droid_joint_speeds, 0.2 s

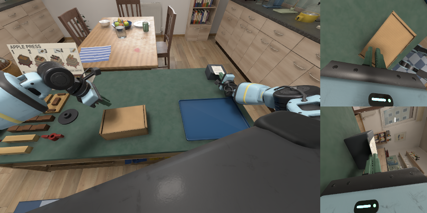R joints 88 56 -108 48 -59 -36 82, 661 -660 79, 93 -34 -11, 10 -5 99, 0. L joints 106 37 -82 95 87 -71 -17, 561 110 179, 13 -36 -92, -96 -29 -2, 10. Torso joints 401. Base. Head -19 54. Camera 185 -24 576, 56 -19 -81, -32 -95 0

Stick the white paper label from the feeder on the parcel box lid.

[0.00, -0.01, 0.00, -0.02, -0.01, 0.01, 0.01, 1.00, 0.00, 0.00, 0.00, 0.01, 0.00, 0.00, 0.01, 0.91, 0.000, 0.000, 0.000, 0.00, 0.00, 0.00]
